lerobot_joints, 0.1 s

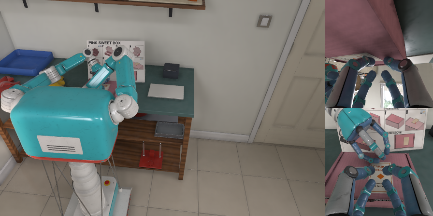R joints 118 19 -106 124 44 -100 -84, 445 -26 122, 92 -6 -38, -31 -70 -65, 23, tips 0 -19 123, 18 0 123, 0 18 123, -18 0 123. L joints 84 13 -47 37 -70 92 52, 534 -37 100, -38 -63 -68, 85 4 -52, 23, tips 0 21 126, 18 0 124, 0 -16 123, -16 0 123. Torso joints 355. Base. Camera -800 -475 983, 77 3 -63, 6 -100 3
{"right_j1.pos": 118.1, "right_j2.pos": 19.0, "right_j3.pos": -106.1, "right_j4.pos": 124.2, "right_j5.pos": 43.9, "right_j6.pos": -99.5, "right_j7.pos": -84.2, "right_grip.pos": 18, "right_thumb_x.pos": 0.0, "right_thumb_y.pos": -18.6, "right_thumb_z.pos": 123.0, "right_index_x.pos": 18.1, "right_index_y.pos": 0.0, "right_index_z.pos": 122.6, "right_middle_x.pos": 0.0, "right_middle_y.pos": 18.1, "right_middle_z.pos": 122.8, "right_ring_x.pos": -17.9, "right_ring_y.pos": 0.0, "right_ring_z.pos": 123.2, "left_j1.pos": 84.2, "left_j2.pos": 13.4, "left_j3.pos": -47.2, "left_j4.pos": 36.9, "left_j5.pos": -70.1, "left_j6.pos": 91.7, "left_j7.pos": 52.4, "left_grip.pos": 19, "left_thumb_x.pos": 0.0, "left_thumb_y.pos": 20.7, "left_thumb_z.pos": 125.8, "left_index_x.pos": 18.4, "left_index_y.pos": 0.0, "left_index_z.pos": 124.3, "left_middle_x.pos": 0.0, "left_middle_y.pos": -16.1, "left_middle_z.pos": 123.4, "left_ring_x.pos": -15.5, "left_ring_y.pos": 0.0, "left_ring_z.pos": 123.2, "t1.pos": 355.1, "forward.pos": 0.0, "left.pos": 0.0, "turn_left.pos": 0.0}

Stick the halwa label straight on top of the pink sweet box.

{"right_j1.pos": 117.9, "right_j2.pos": 24.0, "right_j3.pos": -103.1, "right_j4.pos": 124.3, "right_j5.pos": 48.4, "right_j6.pos": -91.3, "right_j7.pos": -90.8, "right_grip.pos": 20, "right_thumb_x.pos": 0.0, "right_thumb_y.pos": -19.5, "right_thumb_z.pos": 123.0, "right_index_x.pos": 19.9, "right_index_y.pos": 0.0, "right_index_z.pos": 122.8, "right_middle_x.pos": 0.0, "right_middle_y.pos": 19.9, "right_middle_z.pos": 123.0, "right_ring_x.pos": -19.4, "right_ring_y.pos": 0.0, "right_ring_z.pos": 123.3, "left_j1.pos": 83.9, "left_j2.pos": 16.1, "left_j3.pos": -46.8, "left_j4.pos": 37.7, "left_j5.pos": -69.4, "left_j6.pos": 93.7, "left_j7.pos": 51.6, "left_grip.pos": 18, "left_thumb_x.pos": 0.0, "left_thumb_y.pos": 19.3, "left_thumb_z.pos": 124.5, "left_index_x.pos": 16.1, "left_index_y.pos": 0.0, "left_index_z.pos": 123.2, "left_middle_x.pos": 0.0, "left_middle_y.pos": -15.9, "left_middle_z.pos": 123.4, "left_ring_x.pos": -16.1, "left_ring_y.pos": 0.0, "left_ring_z.pos": 123.2, "t1.pos": 355.3, "forward.pos": -0.2, "left.pos": 0.0, "turn_left.pos": 0.0}
